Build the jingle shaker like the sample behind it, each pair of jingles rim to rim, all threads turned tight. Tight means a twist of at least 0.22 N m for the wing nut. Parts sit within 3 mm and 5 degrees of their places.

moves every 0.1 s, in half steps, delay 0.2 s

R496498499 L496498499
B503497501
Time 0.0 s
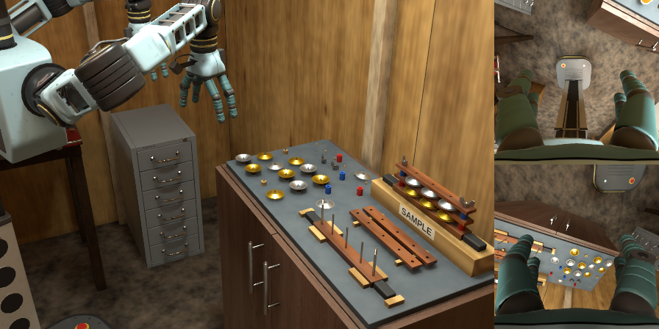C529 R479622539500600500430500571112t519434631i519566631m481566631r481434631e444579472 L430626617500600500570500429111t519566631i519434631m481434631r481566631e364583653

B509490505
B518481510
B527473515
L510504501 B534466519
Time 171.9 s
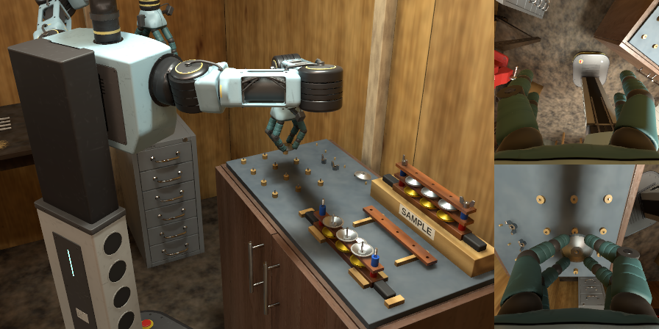C529 R528674591500600501409501459018t519483631i519518630m481518630r481482630e539605520 L431626652500600500581500442111t519566631i519434631m481434631r481566631e359590667

R549500360e417544369
R550500358e407544381
R547502359e402542400
R547500359e401528414
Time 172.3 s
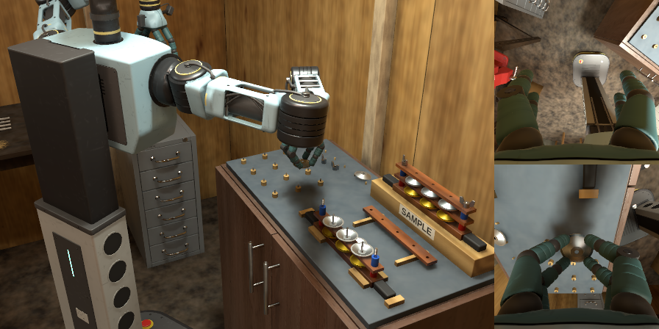C529 R538674564500600501409501459018t519484631i519518630m481518630r481482630e523613488 L431626652500600500581500442111t519566631i519434631m481434631r481566631e359590667

R547500359e403520429
R550500358e408518443
R550500358e417512455
R550500358e428508467
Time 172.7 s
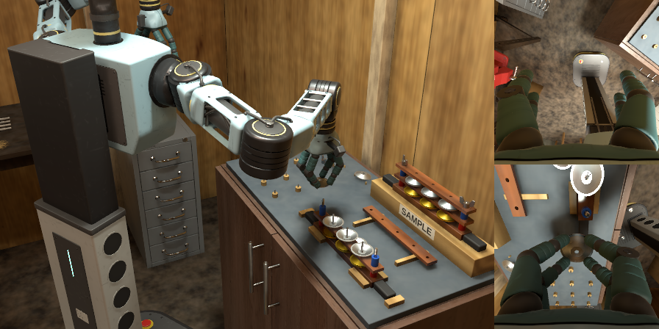C529 R546674542500600501409500459018t519484631i519518630m481518630r481482630e509617477 L431626652500600500581500442111t519566631i519434631m481434631r481566631e359590667

R548500357e440504476
R548500357e455502484
R546504363e464498486
R544508373e479498492
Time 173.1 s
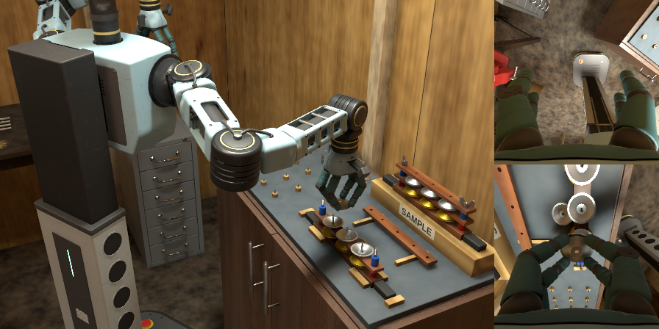C529 R556674514500600501409500459018t519484631i519518630m481518630r481482630e494619469 L431626652500600500581500442111t519566631i519434631m481434631r481566631e359590667

R532518401e490502497
R519528437
R508530469
hold
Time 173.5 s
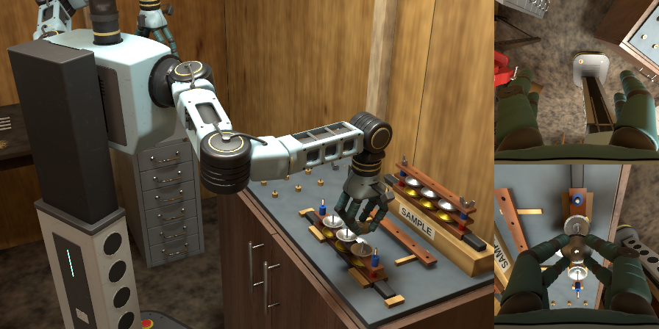C529 R562676497500600501409500459018t519484631i519518630m481518630r481482630e491619469 L431626652500600500581500442111t519566631i519434631m481434631r481566631e359590667

hold
hold
hold
hold
hold
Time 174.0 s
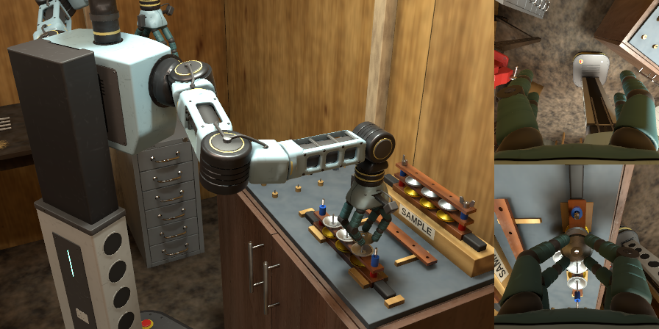C529 R563679495500600500409500459018t519484631i519518630m481518630r481482630e491620469 L431626652500600500581500442111t519566631i519434631m481434631r481566631e359590667

R496500499
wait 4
R498502501
R498506501
R498510499
R498510499
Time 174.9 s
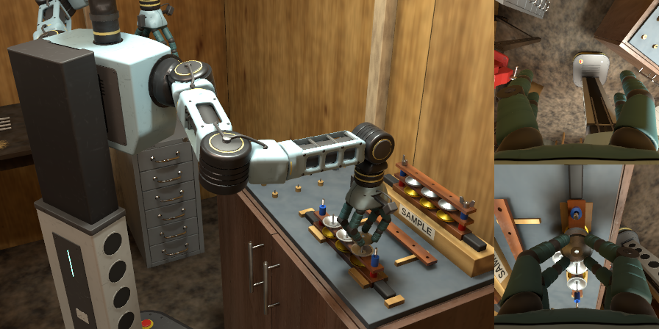C529 R563680495500600500409500459018t519484631i519518630m481518630r481482630e491620469 L431626652500600500581500442111t519566631i519434631m481434631r481566631e359590667

R498510499
R498510499
R498510499
R496508499
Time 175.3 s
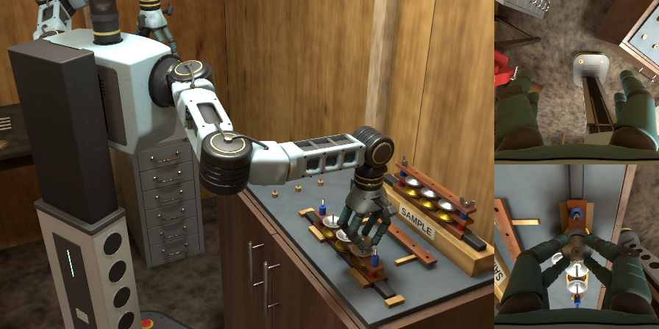C529 R563682495500600500409500459018t519484631i519518630m481518630r481482630e491620469 L431626652500600500581500442111t519566631i519434631m481434631r481566631e359590667

R496508499
R496510499
R498510499
R498510499
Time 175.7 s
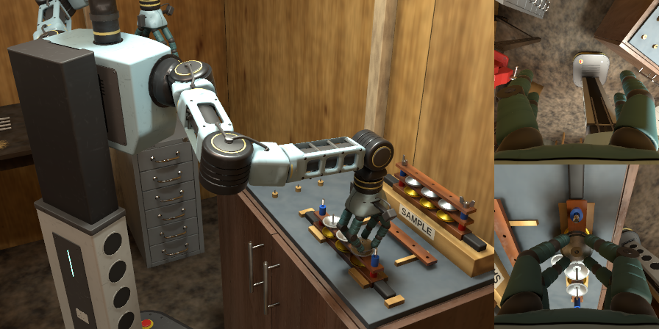C529 R563684495500600500409500459018t519484631i519518630m481518630r481482630e491620469 L431626652500600500581500442111t519566631i519434631m481434631r481566631e359590667

R498508499
R498506499
hold
hold
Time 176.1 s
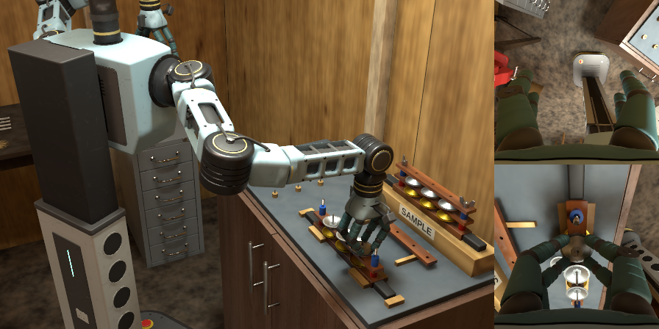C529 R563686495500600500409500459018t519484631i519518630m481518630r481482630e491620469 L432626652500600500581500442111t519566631i519434631m481434631r481566631e359590667

hold
Rr500511496
Rt499502499i500494498m500494498r500506498
Rt499495500i500503500m500503500r500497500
Rt499490501i500509501m500509501r500491501
Rt499489501i500510501m500510501r500490501
hold
Rt500497500m500504500r500496500
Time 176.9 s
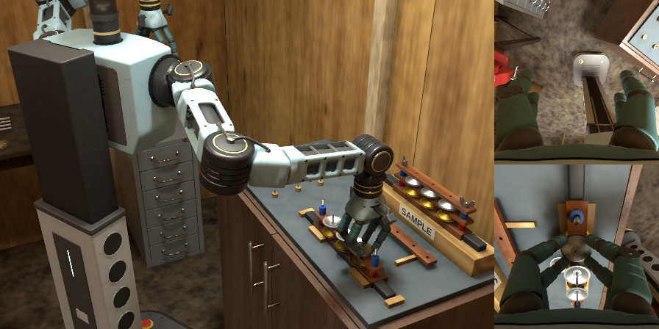C529 R563686495500600500409500459025t519479631i519520631m481520630r481480631e491620469 L431626652500600500581500442111t519566631i519434631m481434631r481566631e359590667

hold
R496496499
R496480501e498502499
R498460506
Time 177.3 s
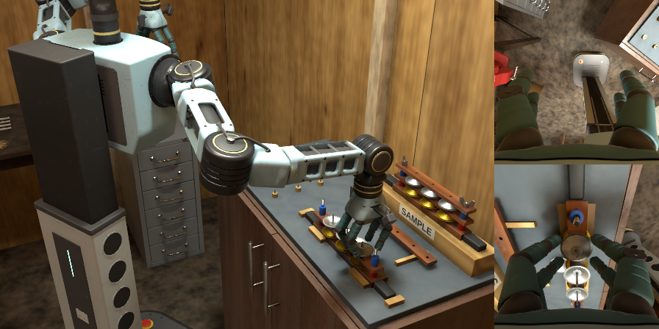C529 R563686495500600500409500459039t518472631i519527631m481528631r481473631e491620469 L431626652500600500581500442111t519566631i519434631m481434631r481566631e359590667

R505442536
R512438571500502500500e538492512
R519458610500508500500e566496525
R525486635500516500500e582496536
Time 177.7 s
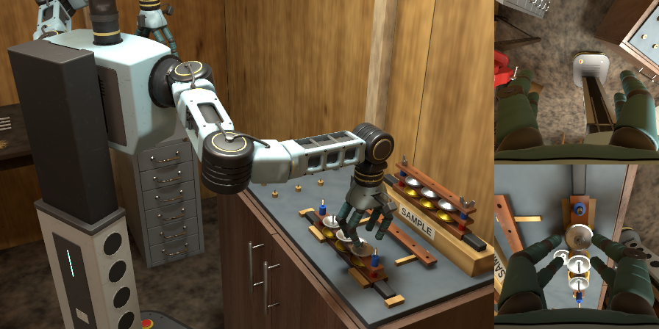C529 R563679498500600500409500459039t518472631i519528631m481528631r481472631e492620469 L431626652500600500581500442111t519566631i519434631m481434631r481566631e359590667

R527504648500528500500e595488548
R527512650500536500500e600484559
R526512652502540501500e600478570
R524512651502542499500e597476581
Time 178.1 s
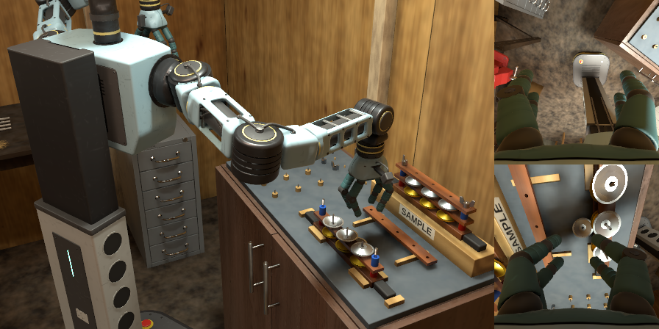C529 R568677522500600499405500470039t518472631i519528631m481528631r481472631e505618474 L432626652500600500581500442111t519566631i519434631m481434631r481566631e359590667

R524512651502542499500
R526512652502542499500
R526512652502542499500
R526512652502542499500
